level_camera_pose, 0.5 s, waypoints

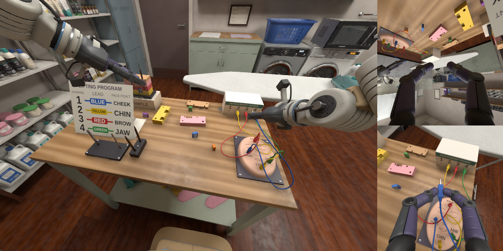R 240 288 354, -8 66 75, 99 0 10, 6, tips 0 -11 146, 0 12 146. L -154 168 380, 56 69 45, -63 0 78, 27, tips 0 22 146, 0 -21 147. Base. Camera 460, 0 69 73, 100 0 0
R560572338492566575599500510006t500500500i500500500 L462542345556569545437500578027t500500500i500500500 B500500500

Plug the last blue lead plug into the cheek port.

R560572338492566575599500510000t500513494i500481491 B496575564
